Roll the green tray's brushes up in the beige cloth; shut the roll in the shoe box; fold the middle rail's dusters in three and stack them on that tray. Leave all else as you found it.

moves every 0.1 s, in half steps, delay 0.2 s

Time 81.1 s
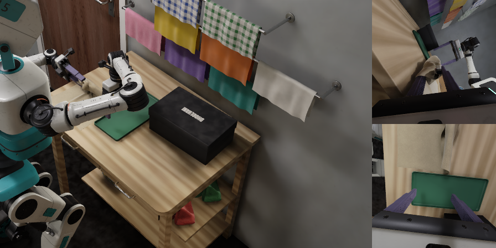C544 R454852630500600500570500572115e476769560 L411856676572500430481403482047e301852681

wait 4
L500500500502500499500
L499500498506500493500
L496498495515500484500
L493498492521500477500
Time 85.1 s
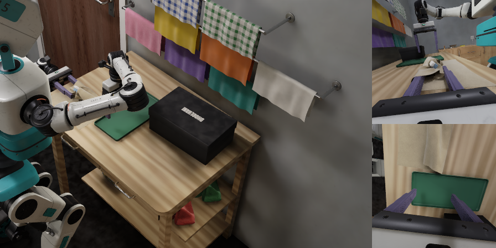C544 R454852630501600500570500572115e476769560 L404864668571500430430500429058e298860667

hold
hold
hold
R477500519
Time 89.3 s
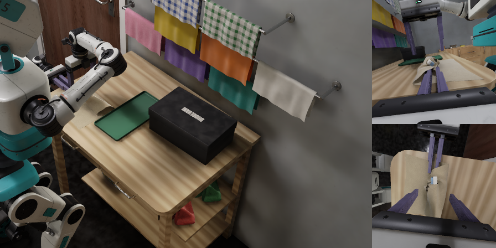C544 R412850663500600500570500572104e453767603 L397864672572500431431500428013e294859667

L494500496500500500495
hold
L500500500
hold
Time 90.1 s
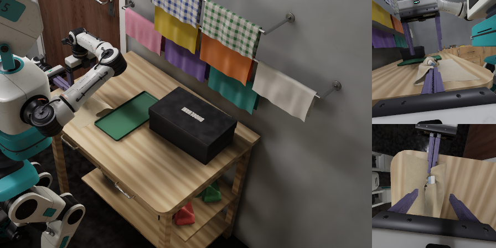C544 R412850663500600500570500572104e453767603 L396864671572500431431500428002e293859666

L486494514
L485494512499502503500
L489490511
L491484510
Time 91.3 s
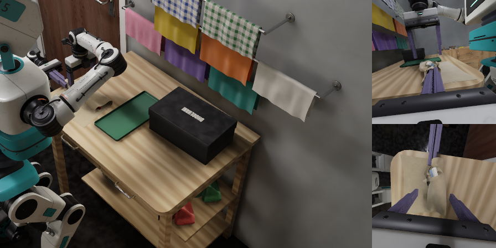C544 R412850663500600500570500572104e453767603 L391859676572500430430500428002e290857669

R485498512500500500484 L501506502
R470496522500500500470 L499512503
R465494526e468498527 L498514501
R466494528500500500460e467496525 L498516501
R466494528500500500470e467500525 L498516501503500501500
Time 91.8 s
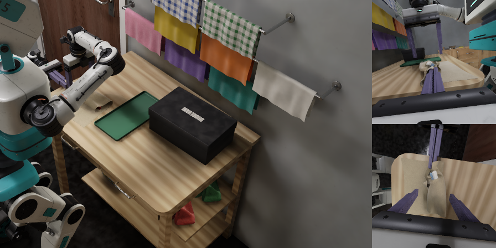C544 R407850666500600500570500572100e449768607 L391861676572499430430500428002e291857669

R465496526500500500477e468502523 L498514501
R465496526 L500508500
R469494525
R480496516
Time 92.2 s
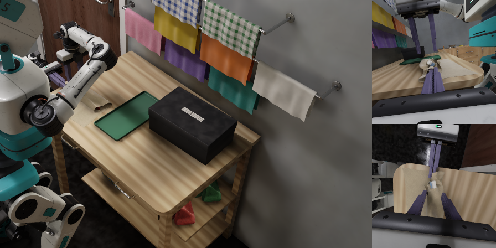C544 R400849672500600499570500572045e441768613 L391864676572500430430500428002e291857668

hold
R500500500
hold
hold
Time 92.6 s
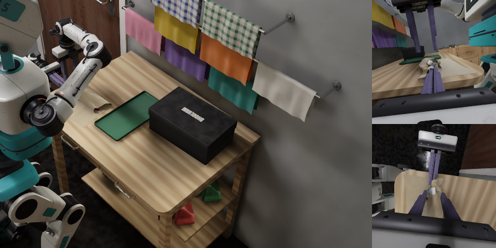C544 R396848675500600500570500572045e439769614 L391864676572501430430500428002e291857668

hold
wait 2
R491508505500496500485 L500502500
R481516512500492500470
R478522515500488500500 L500502500498500501500
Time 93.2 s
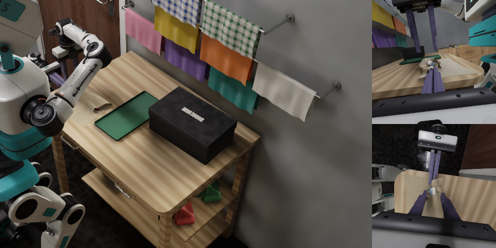C544 R396849675500600500569500573045e438769615 L391864676572501430430500428002e291857668

R480520514502488499460
R479520512502490499460 L500502500
R479520512500490500476
R486520509
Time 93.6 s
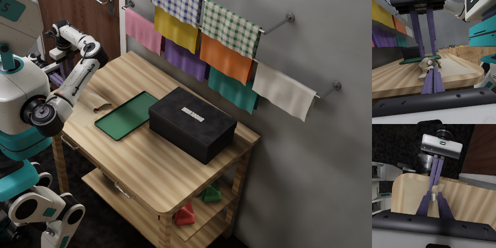C544 R391853678500600500563500578002e434773618 L391865676572500430430499428002e291857668

R497518503
R500518500503500501500
R500520500e502502499
R500520500
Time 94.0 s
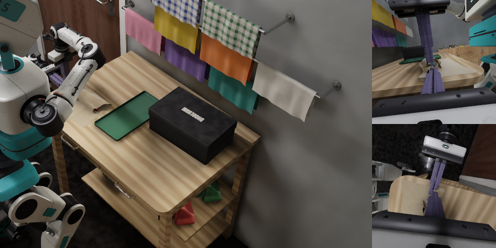C544 R389857679500600500560500580000e433776619 L391865676572500430430500428002e291857668

R500516500
R500510500
hold
hold
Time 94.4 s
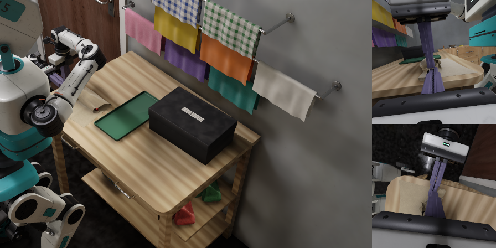C544 R389861679500600501560500580000e432776619 L391865676572500430430499428002e291857668

hold
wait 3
R503500497
R505500496
R507500495
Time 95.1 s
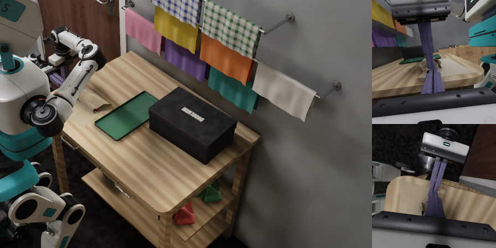C544 R390861679500600501560500580000e433776619 L391865676572500430430499428002e291857668

R507500495
R507502495
R507502495
R509500495497500499500
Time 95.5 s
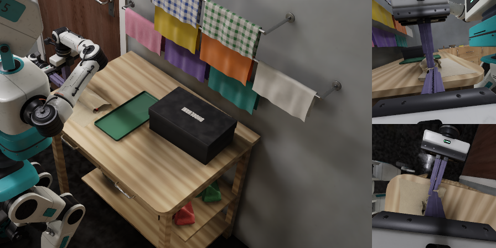C544 R391861678500600501560500580000e434776619 L391865676572500430430500428002e291857668

R509500495
R507502495
R509502495
R511500494
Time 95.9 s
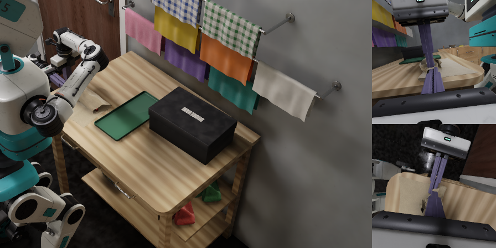C544 R392861677500600500560500580000e435776618 L391865676572500430430500428002e291858668

R511500494
hold
hold
hold
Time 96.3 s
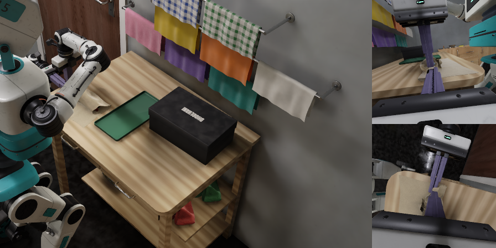C544 R393861677499600500560500580000e437776617 L391865676572500430430499428002e291858668

hold
hold
hold
hold
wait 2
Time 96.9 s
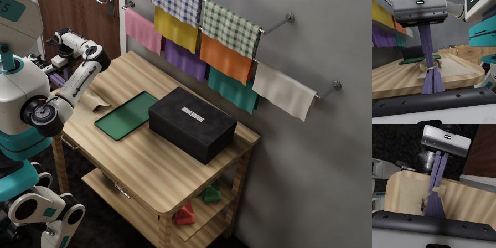C544 R393861677499600500560500580000e437776617 L391865676572500430430499428002e291858668

hold
hold
hold
hold
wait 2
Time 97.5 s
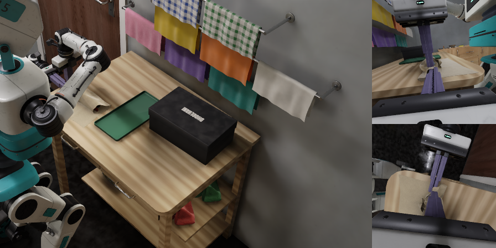C544 R393861677499600500560500580000e437776617 L391865676572500430430499428002e291858668

hold
hold
hold
hold
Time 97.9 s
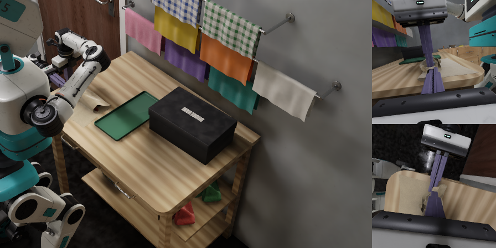C544 R393861677499600500560500580000e437776617 L391865676572500430430500428002e291858668

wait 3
R503500497
R505500496
R507500495499500498500 L499500503
R508502493
R510502492
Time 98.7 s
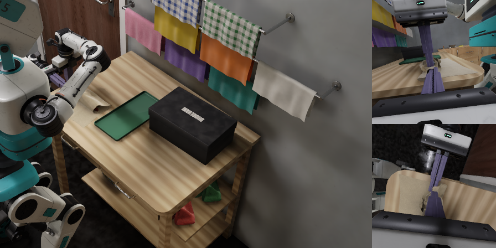C544 R394861676500600500560500580000e437776617 L391865676572500430430500428002e291858668

R510500492
R510500492
R511500494
R511500494 L496500506500498500500
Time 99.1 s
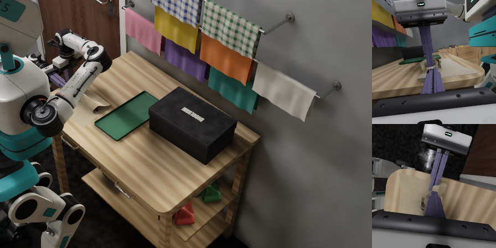C544 R395861675500600501560500580000e439775616 L391865675572500430430500428002e292858668

R510500492
R510500492
hold
L496502506
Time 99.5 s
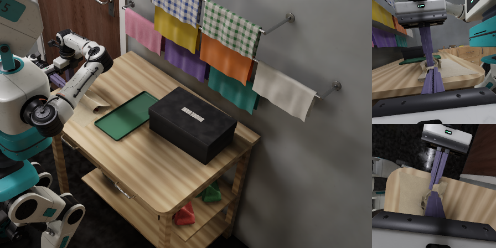C544 R395861675499600501560500580000e440775616 L391864675572500431431500428002e291858668

hold
R505500496497500497500
hold
hold
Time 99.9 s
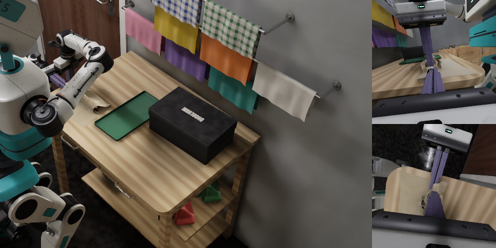C544 R396861674500600501560500580000e440775616 L391864675572500431431500428002e291858668

hold
hold
hold
hold
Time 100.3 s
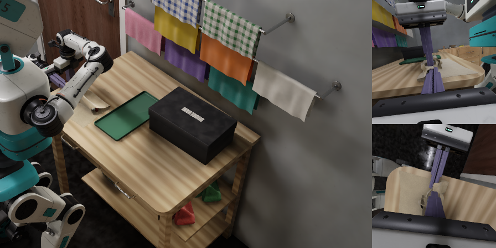C544 R396861674500600500560500580000e439775616 L391865676572500431431500428002e291858668

hold
hold
hold
hold
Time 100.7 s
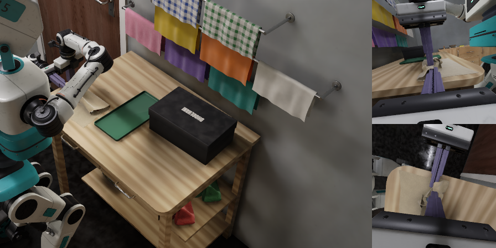C544 R396861674500600499560500580000e439775616 L391865676572500431431500428002e291858668

R502500499
R503500497
R504500494
R506500493499500498500
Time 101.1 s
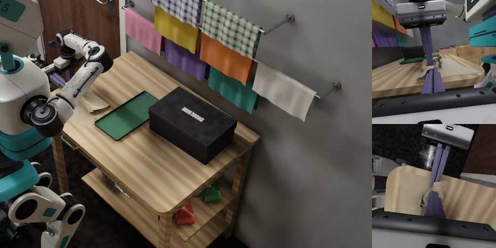C544 R396861674501600499560500580000e440775616 L391865676572500431431500428002e291858668

R506500493
R506502493
R508502493
R506502493
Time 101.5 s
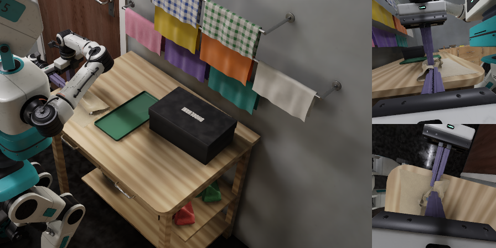C544 R397861673501600499560500580000e440775615 L391865676572500431431500428002e291858668

R506500493
R506500493
hold
hold
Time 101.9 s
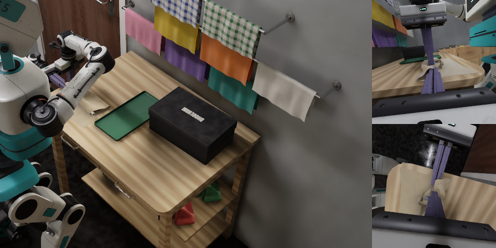C544 R398861672501600500560500580000e442775614 L391865676572500431431500428002e291858668

hold
hold
hold
R503502497
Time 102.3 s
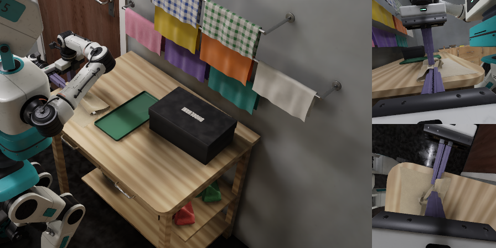C544 R398861671501600499560500580000e442775614 L391865676572500431431500428002e291858668

R502500495
R502500495
R500500496
R500502496e501492497
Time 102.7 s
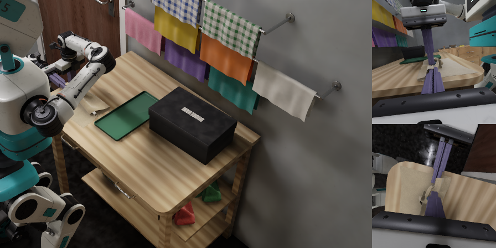C544 R399861671501600499560500580000e442774614 L391865676572500431431500428002e291858668

R502500495
R502500495
R500502496500498500500
hold
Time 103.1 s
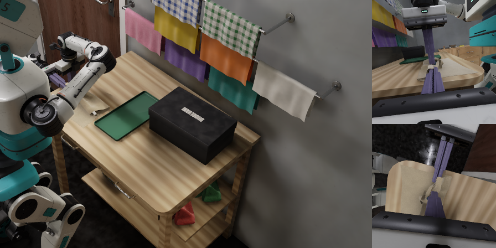C544 R399861670501600499560500580000e443773613 L391865676572500431431500428002e291857668

hold
hold
R497488503501502502500 L500500500499500498510
R492474507501502504510 L500498500499500498516
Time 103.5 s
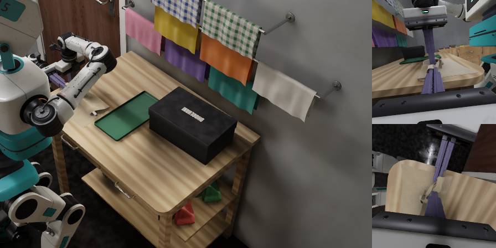C544 R399861669501600499560500580000e443773613 L391865676572500431431500428002e291857668

R495464504501502502508
R501460497500500500513 L498498501
R505458496 L490500508
R506460493500500500505 L481498518
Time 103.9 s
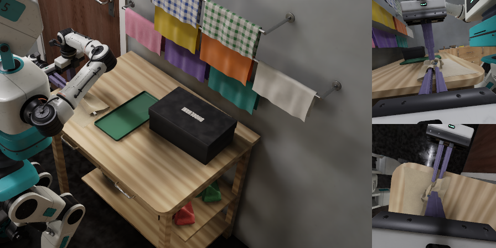C544 R398854670500600500561500580010e443771612 L391864676572499431431500428018e291857668

R507478480498502501500e511480483 L478498521
R508498465498504501511 L478498521
R510508458500504500500 L478498521
R512508459500504500500 L480494520503502501503
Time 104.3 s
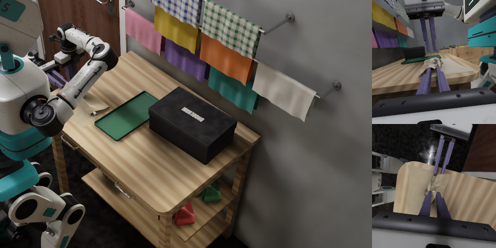C544 R400850666500600500562501579018e446767609 L386864680572499431431500428018e290856669

R512508459500504500500 L487484511508502505500
R512508459500504500504 L494474500513500512507e470474518
R510508458498504501500 L496468495516500515500
R510508458498504501503 L496468495517500517500
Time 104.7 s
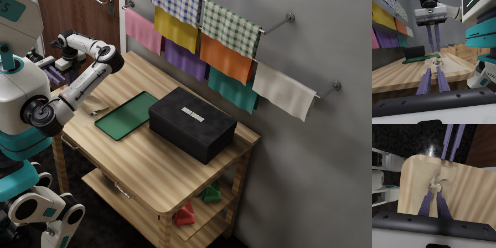C544 R402851657500600500564500577022e452765603 L383861683572507431430501428024e286853672

R512508459 L498480490518500519500
R512506459500504500500e518490474 L500496483520500520500
R510508458e516488475 L500502478520500520500
R510508458500504500504 L502502478521500522500
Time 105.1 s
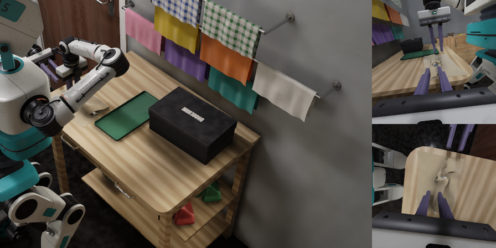C544 R405853648499600500566500575025e457764597 L383856680569527433430501428025e280846676

R510508460498504501500 L503504480521500522503
R510508460498504501503 L502502482521500522500
R510508458499504498500 L500502483521500522500
R510506460499504498500 L502502482520498520500
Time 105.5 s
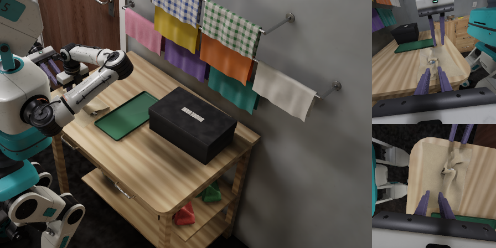C544 R407855639499600500568501573032e461763592 L384857676563548439430501428025e277840680

R506504476 L501502480520500520500
L499500481521500522500
R500500500 L499500481521500522500
L499500481521500522500
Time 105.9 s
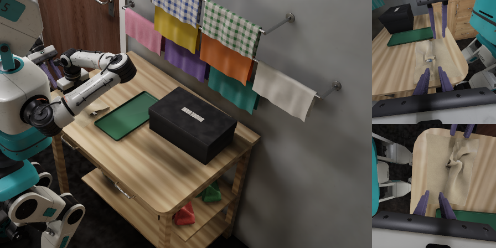C544 R408856633500600500570500572032e463762588 L384857672554567449430501428028e279835686

L500500483521500522500
L500500483521500522500
L500500483521500522500
L498498484521500522503
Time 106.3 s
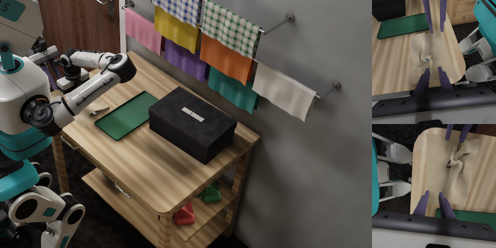C544 R408856633500600500570500572032e463762588 L384858668541582461430501428028e287833693

L498498484521500522500
L498498484521500522500e574486527
L500496483521500522500e576474531
L497496482519500523500e578468526
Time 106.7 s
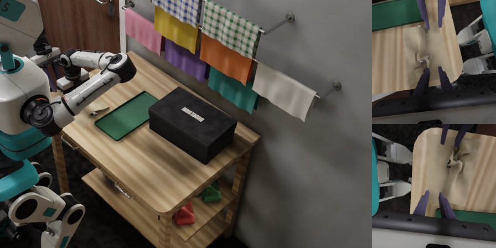C544 R408856633500600500570500572032e463762588 L383857664526593475431501428028e303831699

L497496482519500523500e581466521
L498496484521500522500e583464516
L498496484521502522500e583458511
L499494485519500521500e576458508
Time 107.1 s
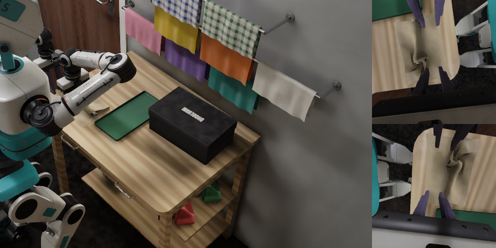C544 R408856633500600500570500572032e463762588 L383856660510599491431500428031e320824704

L499496492511500513500e548474501
hold
hold
hold
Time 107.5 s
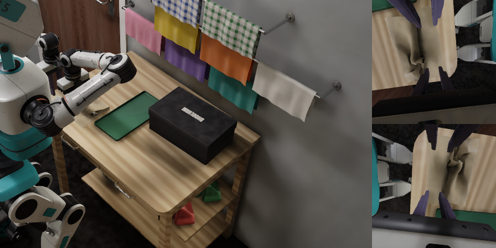C544 R408855633500600500570500572032e463762588 L383856658500600500430500428031e331818704

R503512492501496502497 L491510493500496500497e489494506
R505524485501492502500 L480522486500490500500e480486510
R506528483500490500500 L477526485500488500500e476484511
R506526483500488500500 L477526485500490500495e478486510
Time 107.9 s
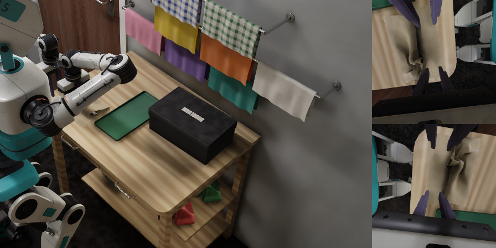C544 R409858632499600500567501574032e464764587 L381858657500600500433500426028e329816705

R506528483500488500493 L475526486500490500500e478484510
R507526485500490500500 L478526487500490500500e483486506
R505522490 L486522492e489490504
R501516497500498500500 L497516497498498501500e493488505
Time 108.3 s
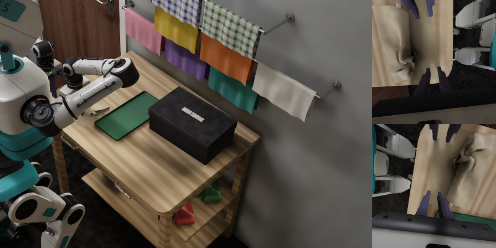C544 R410864628499600500561501579024e466767586 L376864654500600501439501421023e325813707

R500514500 L500514500e493488505
R500512500 L500512500e495490504
R500508500 L500506500
hold
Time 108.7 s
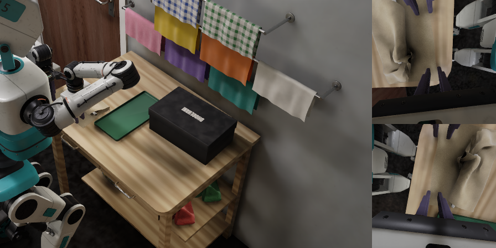C544 R411867628499600500560501580024e466769587 L375867654500600500440500420023e324811708

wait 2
L500502500
R500502500
R500504500 L500502500
L500502500
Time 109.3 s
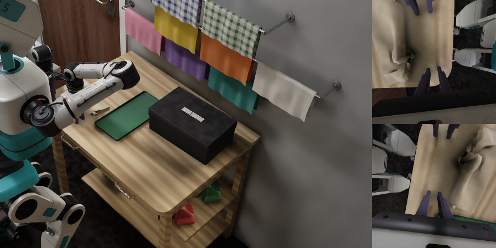C544 R411868628499600500560501580024e466769587 L375868654500600500440500420023e324811708

R500502500 L500504500
R500502500
R501504502500500500494 L500502500500500500496
L503502501
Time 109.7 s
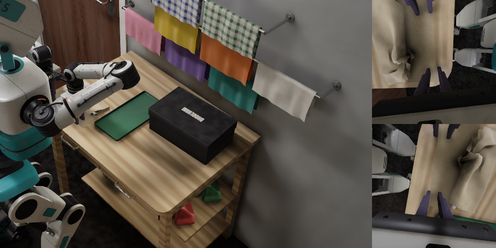C544 R411868628499600500560501580024e466769588 L375868654500600500440500420023e324811708

R503506503500500500490 L503504503500500500490
R504504505 L504504505
R504504505500500500495 L502504506500500500496
R504506505 L504504505
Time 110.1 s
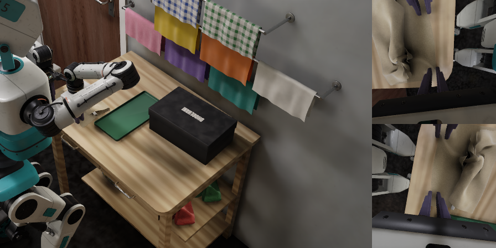C544 R411868628499600500560501580015e466769588 L376868654500600500440500420014e324811708

R504504505500500500497 L504504505500500500497
R506504504 L502504506
R506504504500500500495 L502504506
R504504505 L502504506
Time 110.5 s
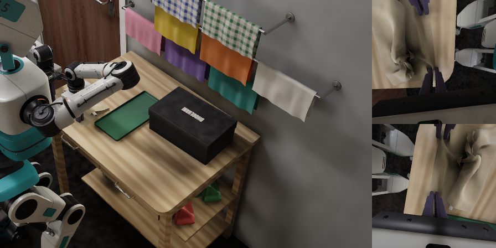C544 R412868629499600500560501580005e466770588 L376868655500600500440500420008e323811708

R503504503 L502504506
hold
hold
L501502502
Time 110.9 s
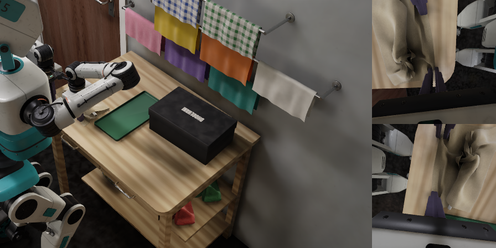C544 R412868629499600500560501580000e467770588 L377868655500600500440500420008e323811708

hold
hold
hold
hold
